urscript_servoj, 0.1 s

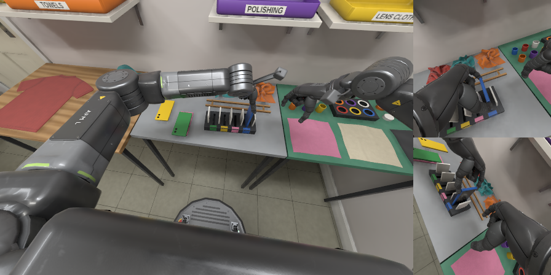R joints 78 65 -68 110 -101 62 -169, 491 -254 171, 0 0 -100, 83 55 0, 50, tips 15 2 125, 15 91 126, 7 44 74, -10 41 66, -21 39 60. L joints 86 10 -87 90 46 -67 95, 538 -121 149, 1 -40 -92, -100 -2 0, 45, tips 15 -6 124, 15 -88 125, 6 -45 62, -10 -43 56, -22 -42 51. Torso joints 261. Base. Head 8 54. Camera 98 8 556, 52 8 -85, 14 -99 -1
servoj([1.3554, 1.1397, -1.1918, 1.9228, -1.7562, 1.0869, -2.9542]) # right
rq_move(122) # right
set_thumb([0.015, 0.002, 0.125]) # right
set_index([0.015, 0.091, 0.126]) # right
set_middle([0.007, 0.044, 0.074]) # right
set_ring([-0.010, 0.041, 0.066]) # right
set_little([-0.021, 0.039, 0.060]) # right
servoj([1.5003, 0.1827, -1.5105, 1.5675, 0.8051, -1.1692, 1.6639]) # left
rq_move(134) # left
set_thumb([0.015, -0.006, 0.124]) # left
set_index([0.015, -0.088, 0.125]) # left
set_middle([0.006, -0.045, 0.062]) # left
set_ring([-0.010, -0.043, 0.056]) # left
set_little([-0.022, -0.042, 0.051]) # left
set_torso([0.261])
set_base([0.000, 0.000, 0.0000])
set_head([0.1389, 0.9429])

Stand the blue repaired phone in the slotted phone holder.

rq_move(121) # right
set_little([-0.021, 0.039, 0.059]) # right
servoj([1.5013, 0.1838, -1.5099, 1.5705, 0.8057, -1.1698, 1.6630]) # left
rq_move(125) # left
set_thumb([0.015, -0.004, 0.124]) # left
set_index([0.015, -0.091, 0.125]) # left
set_little([-0.021, -0.042, 0.051]) # left
set_base([0.000, 0.000, -0.0001])
set_head([0.1388, 0.9419])
